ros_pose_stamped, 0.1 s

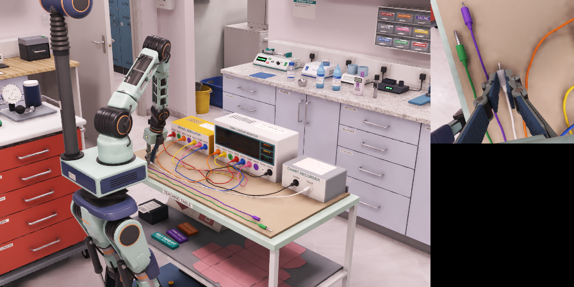R 398 293 36, 1 35 -94, 100 -5 -1, 12. Base. Camera -983 -1633 1036, 64 68 -36, 73 -69 0
pose: {position: {x: 0.3982, y: 0.2932, z: 0.0361}, orientation: {x: -0.714, y: -0.678, z: -0.124, w: 0.125}}
gripper: {position: 0.0124}
base: {forward: 0.0000, left: 0.0000, turn_left: 0.000}

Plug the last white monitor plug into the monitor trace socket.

pose: {position: {x: 0.3975, y: 0.2925, z: 0.0471}, orientation: {x: -0.714, y: -0.678, z: -0.124, w: 0.125}}
gripper: {position: 0.0000}
